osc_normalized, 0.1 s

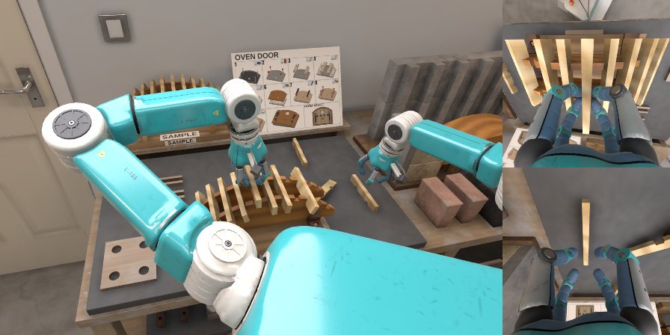R 612 4 900, 21 13 -97, 24 96 17, 37, tips 0 -25 123, 25 0 123, 0 25 123, -25 0 123. L 348 309 1026, 7 -12 -99, -96 26 -10, 13, tips 0 14 121, 12 0 121, 0 -12 122, -15 0 122. Base. Camera -212 160 1551, 74 20 -64, 28 -96 3

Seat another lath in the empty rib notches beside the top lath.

[0.000, 0.000, 0.000, 0.000, 0.000, 0.000, 0.42, 0.000, 0.000, 0.000, 0.000, 0.000, 0.000, 0.000, 0.000, 0.000, 0.000, 0.000, 0.000, 0.001, 0.000, -0.006, -0.014, -0.014, 0.000, 1.00, 0.000, 0.000, 0.000, 0.000, 0.000, 0.000, 0.000, 0.000, 0.000, 0.000, 0.000, 0.000, 0.000, 0.000, 0.000]
